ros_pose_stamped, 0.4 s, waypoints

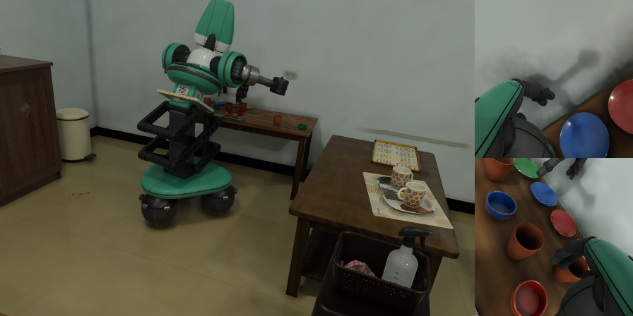R 577 4 588, -1 1 -100, 74 68 0, 79, tips 15 0 125, 23 93 125, 7 94 126, -10 40 66, -22 39 59. L 720 251 587, 0 1 -100, -97 -22 0, 96, tips 15 12 123, 24 -106 124, 7 -106 126, -10 -40 67, -22 -39 60. Base. Camera -1544 -1290 1183, 79 48 -38, 54 -84 8
right_pose: {position: {x: 0.5767, y: 0.0039, z: 0.5881}, orientation: {x: -0.402, y: -0.915, z: -0.001, w: 0.004}}
right_gripper: {position: 0.0789}
right_thumb: {thumb_x: 0.0152, thumb_y: -0.0002, thumb_z: 0.1247}
right_index: {index_x: 0.0234, index_y: 0.0934, index_z: 0.1253}
right_middle: {middle_x: 0.0065, middle_y: 0.0939, middle_z: 0.1255}
right_ring: {ring_x: -0.0100, ring_y: 0.0404, ring_z: 0.0661}
right_little: {little_x: -0.0216, little_y: 0.0393, little_z: 0.0595}
left_pose: {position: {x: 0.7199, y: 0.2507, z: 0.5872}, orientation: {x: -0.782, y: 0.623, z: 0.004, w: 0.006}}
left_gripper: {position: 0.0960}
left_thumb: {thumb_x: 0.0149, thumb_y: 0.0122, thumb_z: 0.1230}
left_index: {index_x: 0.0236, index_y: -0.1057, index_z: 0.1242}
left_middle: {middle_x: 0.0065, middle_y: -0.1060, middle_z: 0.1256}
left_ring: {ring_x: -0.0095, ring_y: -0.0402, ring_z: 0.0666}
left_little: {little_x: -0.0216, little_y: -0.0391, little_z: 0.0603}
base: {forward: 0.0000, left: 0.0000, turn_left: 0.000}

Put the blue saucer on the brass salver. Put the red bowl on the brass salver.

right_pose: {position: {x: 0.5767, y: 0.0039, z: 0.5631}, orientation: {x: -0.399, y: -0.917, z: 0.000, w: -0.001}}
right_gripper: {position: 0.0760}
right_thumb: {thumb_x: 0.0152, thumb_y: 0.0013, thumb_z: 0.1247}
right_index: {index_x: 0.0234, index_y: 0.0914, index_z: 0.1253}
right_middle: {middle_x: 0.0065, middle_y: 0.0919, middle_z: 0.1255}
right_ring: {ring_x: -0.0100, ring_y: 0.0405, ring_z: 0.0662}
right_little: {little_x: -0.0212, little_y: 0.0395, little_z: 0.0596}
left_pose: {position: {x: 0.7199, y: 0.2507, z: 0.5622}, orientation: {x: -0.783, y: 0.623, z: 0.002, w: 0.007}}
left_thumb: {thumb_x: 0.0149, thumb_y: 0.0118, thumb_z: 0.1233}
left_index: {index_x: 0.0235, index_y: -0.1050, index_z: 0.1239}
left_middle: {middle_x: 0.0063, middle_y: -0.1060, middle_z: 0.1259}
left_ring: {ring_x: -0.0095, ring_y: -0.0403, ring_z: 0.0666}
left_little: {little_x: -0.0214, little_y: -0.0389, little_z: 0.0606}
base: {forward: 0.0000, left: -0.0004, turn_left: 0.000}
